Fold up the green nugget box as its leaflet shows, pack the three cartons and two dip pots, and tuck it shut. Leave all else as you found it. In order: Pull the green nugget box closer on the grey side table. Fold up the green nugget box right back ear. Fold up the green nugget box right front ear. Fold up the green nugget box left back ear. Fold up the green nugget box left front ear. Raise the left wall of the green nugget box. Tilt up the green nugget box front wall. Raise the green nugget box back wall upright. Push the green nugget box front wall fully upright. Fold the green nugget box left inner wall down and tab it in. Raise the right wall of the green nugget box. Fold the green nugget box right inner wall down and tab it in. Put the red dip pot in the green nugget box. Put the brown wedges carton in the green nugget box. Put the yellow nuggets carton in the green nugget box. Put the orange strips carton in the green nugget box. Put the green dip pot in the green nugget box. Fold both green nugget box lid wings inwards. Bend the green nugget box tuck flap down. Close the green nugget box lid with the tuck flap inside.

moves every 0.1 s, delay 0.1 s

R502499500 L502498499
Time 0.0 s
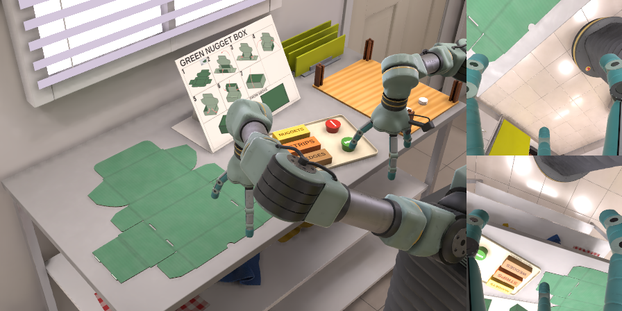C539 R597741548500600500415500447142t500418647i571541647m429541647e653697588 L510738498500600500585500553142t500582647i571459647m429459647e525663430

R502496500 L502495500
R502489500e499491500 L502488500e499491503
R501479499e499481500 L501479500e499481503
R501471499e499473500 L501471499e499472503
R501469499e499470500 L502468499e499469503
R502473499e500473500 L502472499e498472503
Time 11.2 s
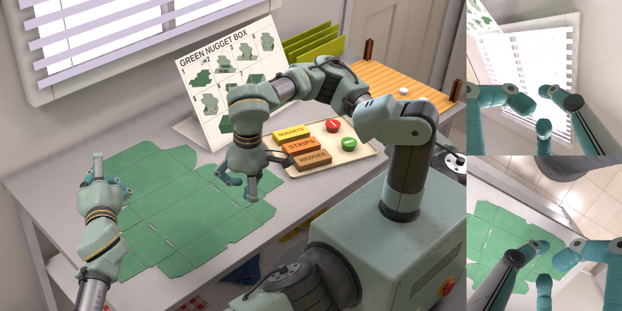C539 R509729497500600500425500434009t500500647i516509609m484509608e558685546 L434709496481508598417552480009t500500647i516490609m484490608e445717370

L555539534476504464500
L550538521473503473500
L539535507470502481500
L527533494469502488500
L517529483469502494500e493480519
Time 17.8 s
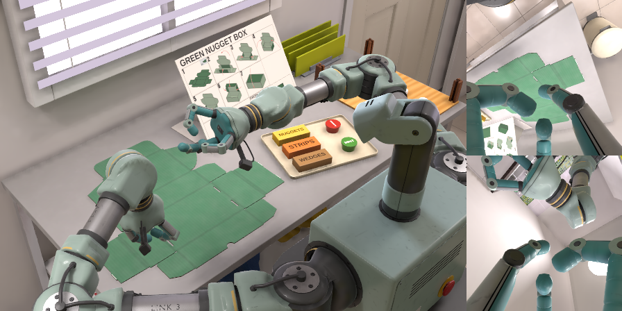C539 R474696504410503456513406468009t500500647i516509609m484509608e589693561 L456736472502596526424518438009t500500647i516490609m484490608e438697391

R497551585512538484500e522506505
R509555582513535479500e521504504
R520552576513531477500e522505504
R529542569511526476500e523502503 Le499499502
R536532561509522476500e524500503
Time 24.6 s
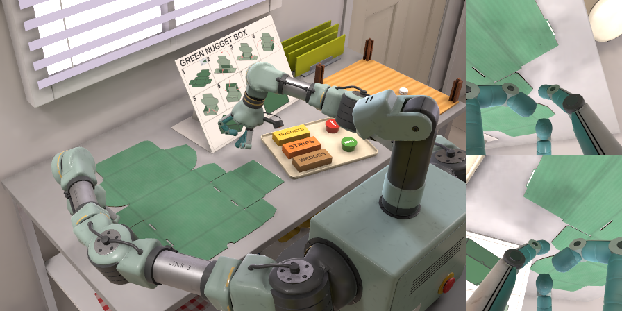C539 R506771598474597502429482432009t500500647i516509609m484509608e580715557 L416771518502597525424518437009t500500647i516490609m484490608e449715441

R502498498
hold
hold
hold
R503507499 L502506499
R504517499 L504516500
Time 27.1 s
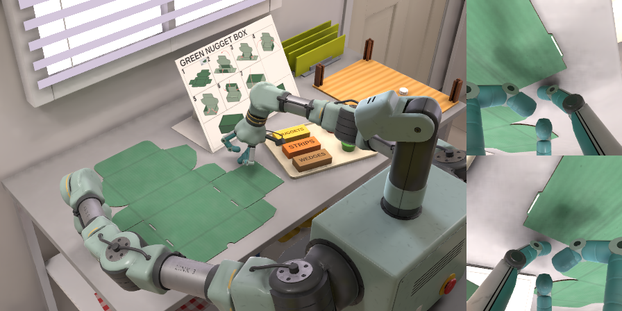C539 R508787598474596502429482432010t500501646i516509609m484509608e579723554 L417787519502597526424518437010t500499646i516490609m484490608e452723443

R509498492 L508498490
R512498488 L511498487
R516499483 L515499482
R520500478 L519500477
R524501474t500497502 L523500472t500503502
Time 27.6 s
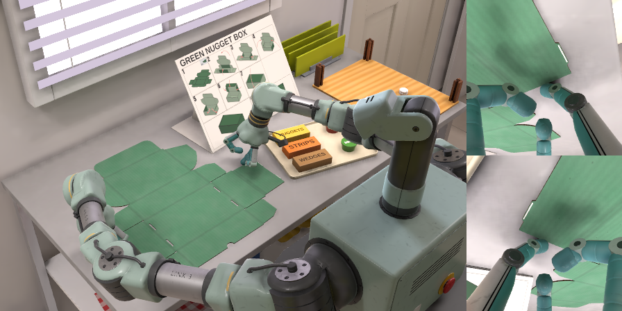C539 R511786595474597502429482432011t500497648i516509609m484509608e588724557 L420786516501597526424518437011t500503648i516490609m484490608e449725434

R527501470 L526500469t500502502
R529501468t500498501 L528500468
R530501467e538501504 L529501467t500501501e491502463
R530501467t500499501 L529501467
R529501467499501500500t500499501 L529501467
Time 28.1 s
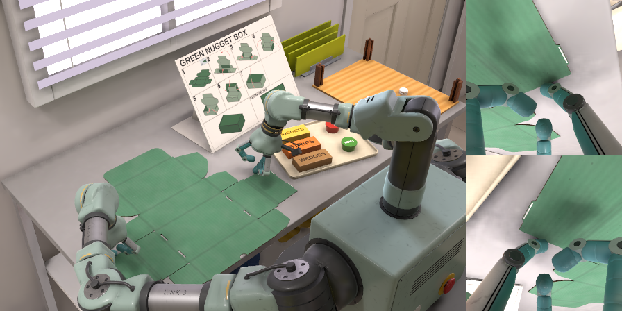C539 R521786584474596502429482432011t500498648i516509609m484509608e604726559 L430786505501597526424518437011t500502649i516490609m484490608e444726419

R529501467 L529501467t500501500
R528500468t500499500 L529501467
R527500470 L527501469t500501500
R525500472t500500499 L525500472t500500499
R521500477 L521500477
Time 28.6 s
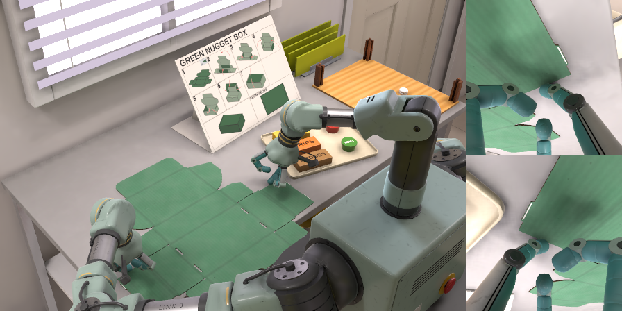C539 R532786571474596502428482433010t500499647i516509609m484509608e617725559 L441786492501597526424518437010t500502647i516490609m484490608e442726406

R516499482 L516500482t500500499
R511498488 L511498488t500499500
R507496493 L506496492
R502489497t500501500 L503488497
R499482500 L500481500
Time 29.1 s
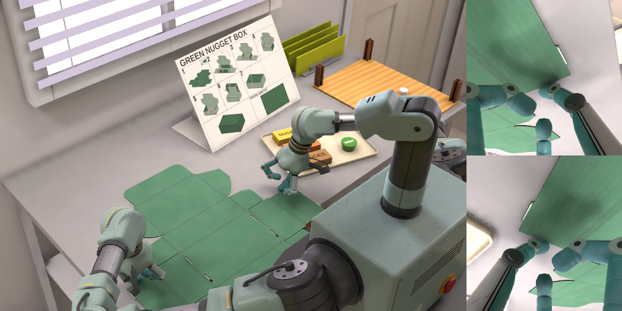C539 R536786567474596502428482433010t500499647i516509609m484509608e622725558 L445786487502597525424518437010t500501647i516490609m484490608e442726401

R498478502 L498477502
R498479502 L498479502
R499484501 L498485502
hold
R500495500
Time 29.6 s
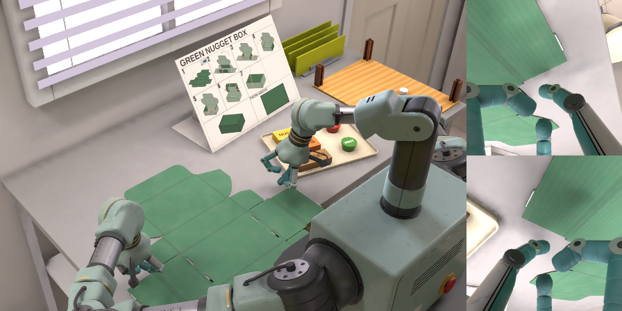C539 R535779567474597502428482433009t500500647i516509609m484509608e621721560 L444779488502597525424518437010t500500647i516490609m484490608e441722402

hold
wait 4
R500499499
R500500500 L500499500
hold
hold
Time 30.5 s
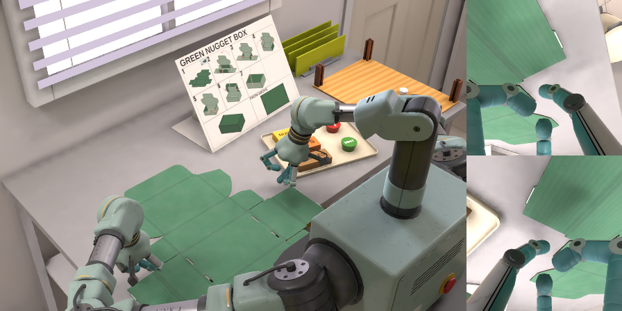C539 R535779568474597502428482433009t500500647i516509609m484509608e621721560 L444779488502597525424518437010t500500647i516490609m484490608e441722403

hold
hold
B496500500
L501499499 B483500500
B468499499
B457499499
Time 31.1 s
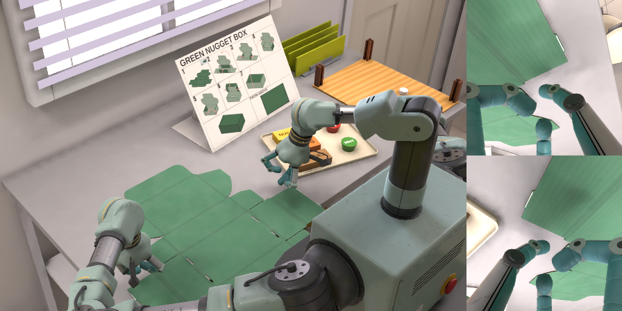C539 R538780564474597501428482433009t500500647i516509609m484509608e625721555 L447780485502597525424518437010t500500647i516490609m484490608e445722398

B458499499
B468499500
B485499500
hold
hold
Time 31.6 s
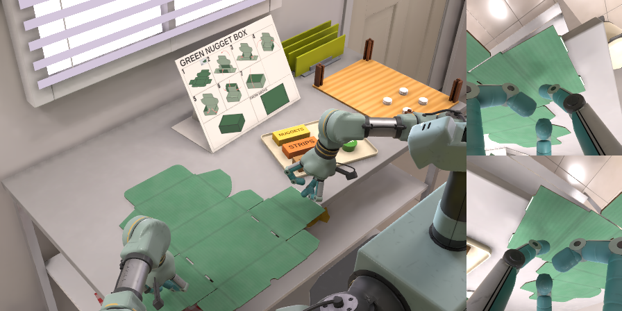C539 R549779554474596502428482433009t500500647i516509609m484509608e634722545 L458779474502597525424518437010t500500647i516490609m484490608e454722389

hold
hold
hold
hold
hold
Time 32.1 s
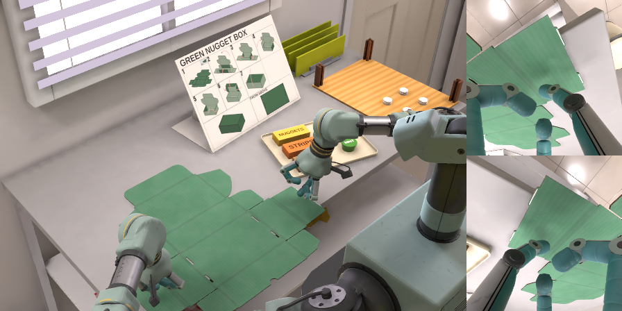C539 R549779553474596502428482433009t500500647i516509609m484509608e634721546 L458779474502597526424518438010t500500647i516490609m484490608e454722389

hold
hold
hold
hold
hold
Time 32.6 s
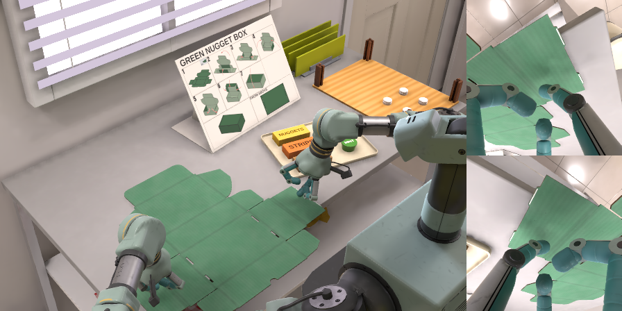C539 R548779554474597502428482433009t500500647i516509609m484509608e634721546 L457779475502597525424518437010t500500647i516490609m484490608e454722389

R500498500 L503498499
R494498506499500503500 L508498502500497498500
R485498514497499507500 L517498505499494496500
R473497526494498512500 L531497510498489492500
R462497536492497517500 L544496513498484489500
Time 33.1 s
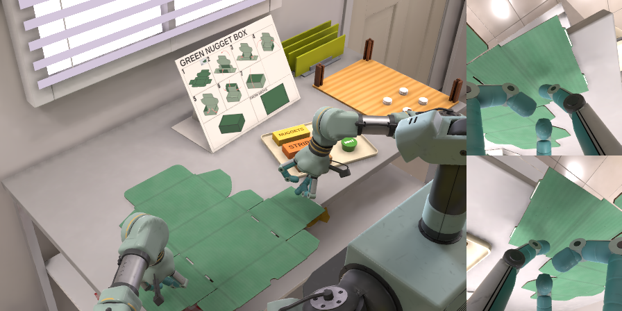C539 R543779559467594498430474433009t500500647i516509609m484509608e632723545 L463779477505597525430521432010t500500647i516490609m484490608e454722391

R455497543491496521500 L553495516497481487500
R451499544491496523500 L556494517497479486500
R447506537491496523500 L558494518497479486500
R445513527491497523500 L559494517497478485500
R449519515492497520500 L559494517497478485500
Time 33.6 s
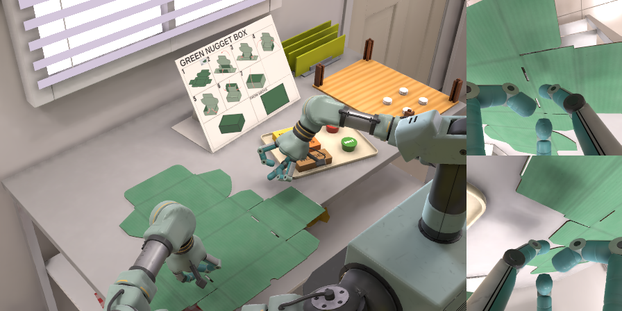C539 R524780573444581485444449434009t500500647i516509609m484509608e617730543 L483777483515596524453528416010t500500647i516490609m484490608e455722401

R457519506493498517500 L558494516497478485500
R472514501496499512500 L558495516497478485500
R485508499 L556499514497479485500
L547509508497479486500
R499499499500500501500 L537519501497481487500
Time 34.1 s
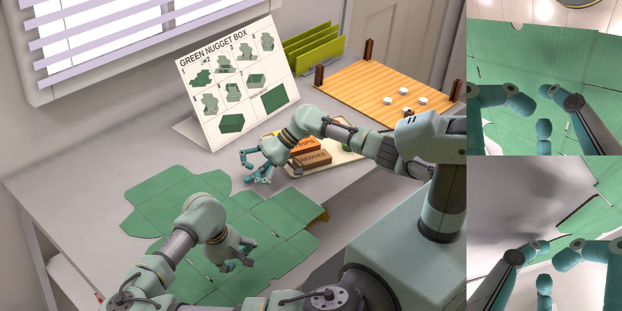C539 R512785575432570479454437437009t500500647i516509609m484509608e604735539 L506777489527593526489530405010t500500647i516490609m484490608e458724411

R500498498 L524526496498485489500
L514527494499489492500
L507524495
L503521496
R497498495 L502516497
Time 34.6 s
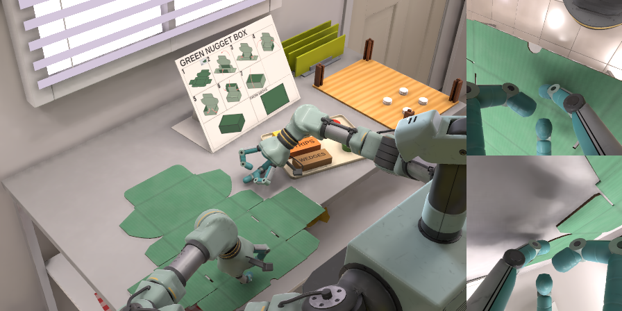C539 R512785575432570478455437437009t500500647i516509609m484509608e604735539 L511787488532591528503529404010t500500647i516490609m484490608e461733409

R492498492 L501513498
R483499486 L501508499
R476499481
R471499476 L500500499
R470498475 L500497499
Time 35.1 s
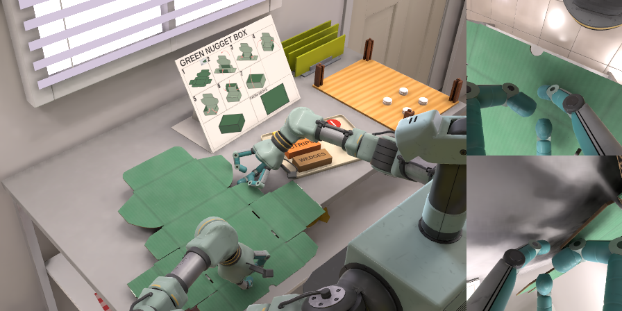C539 R504785569432570478455437437009t500500647i516510609m484509608e600736538 L511790488532591528503529404010t500499646i516490609m484490608e461735408

R472499476 L500492499t500502501e500499502
R477498480i501500499 L500486500t500503501
R485498486 L498481502500501502500
R492498491 L497479505501503504500t500502501
L494482510503508508500t500499500
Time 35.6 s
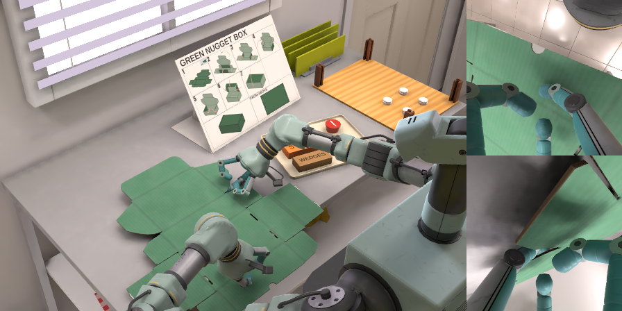C539 R497785563432570478454437437010t500500647i517509608m484509608e595736536 L511785488531591528501529404010t500501647i516490609m484490608e461732409

Ri500500501 L492487514505512511500
L489491517507515514500
L488493519508516516500
L487494519508517517500
L487495520508518518500
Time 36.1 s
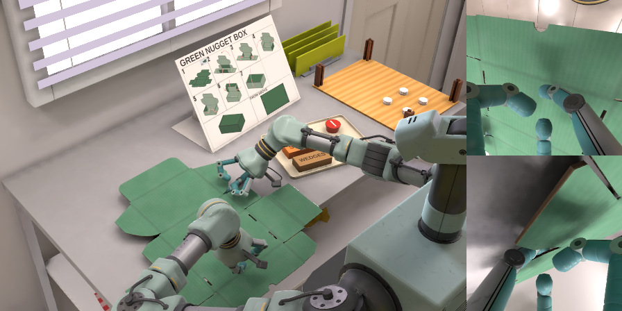C539 R497785563432570478455437437010t500500647i517510609m484509608e595737536 L506782495520593531478535409009t500500647i516490609m484490608e461729415

L487495519508518518500
Rt500501500 L487495519508517518500
L487495519508517517500
L487495519508517517500
Rt500501499 L487496519508517517500
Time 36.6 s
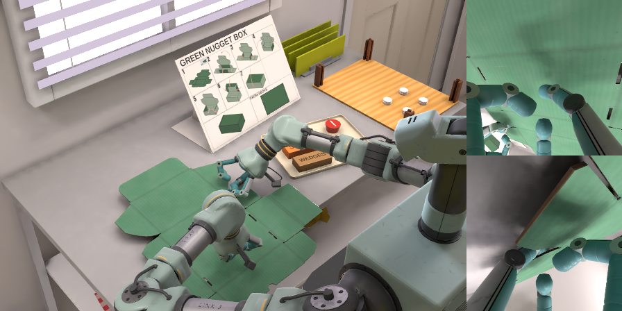C539 R497785563432570478455437437010t500500647i517510609m484509608e595737536 L500780504505592539447535423009t500500647i516490609m484490608e462728419

L487497519508518518500
L488500518508518518500
L489505517508517517500
L490510514508515515500
L492514511506512512500
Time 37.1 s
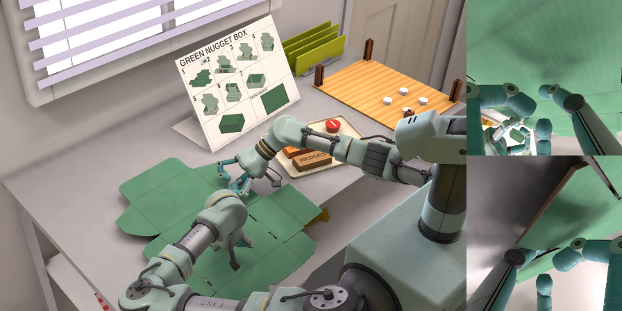C539 R497785563432570478455437437010t500500646i517510609m484509608e595737536 L495781511496588547425528440009t500500647i516490609m484490608e464730421

R501497498501500501500 L495517507504508508500
R501496498502500502500 L498518503
R502493498505500506500 L500515501
R503490497508500511500 L501512499
R505485495511500516500 L502508499500500500500t500504502
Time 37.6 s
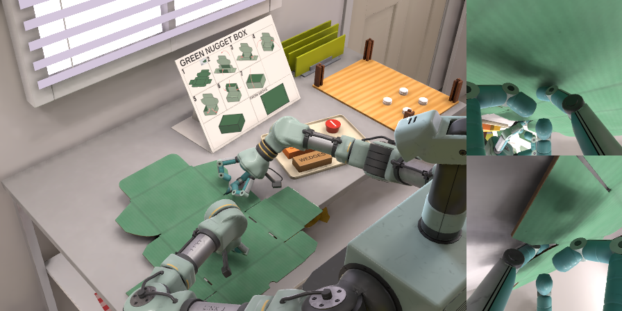C539 R497784563429568481458438434011t500497648i517510609m484509608e598738536 L493787513493586551419525446012t500496644i516490609m484490608e465734420

R507482493513500519500e537519499 L503506499500500500500t500506503
R508478491514499520500t500505498 Lt500507504
R509476489515499520500t500506497
R511475487516499520500t500507496 Lt500508505
R512476485517499519500t500508496
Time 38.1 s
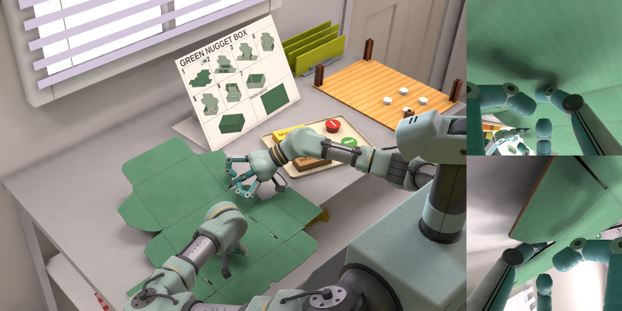C539 R499777560414551492473443423012t500496649i517510609m484509608e614746535 L493787513492585552419525447013t500495643i516490609m484490608e466735420

R514478484518499518500t500508496 Lt500509506
R515479482519500518500t500508496 Lt500510506
R516482481519500518500t500508496
R517484480519500518500 Lt500511507
R518487479519500517500t500507496 Lt500512507
